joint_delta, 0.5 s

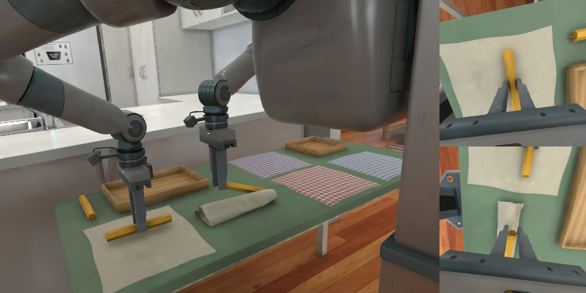R joints 87 23 -118 118 72 -66 20, 457 -72 91, 0 0 -100, 99 -17 0, 24. L joints 83 31 -121 108 71 -60 -15, 512 157 29, -1 0 -100, 99 -16 -1, 24. Torso joints 739. Base. Camera -175 437 413, 75 -61 -25, -64 -76 -5

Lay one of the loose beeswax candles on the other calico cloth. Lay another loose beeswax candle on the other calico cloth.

R501497499500499502496495 L495498497496493504498495 B500500500
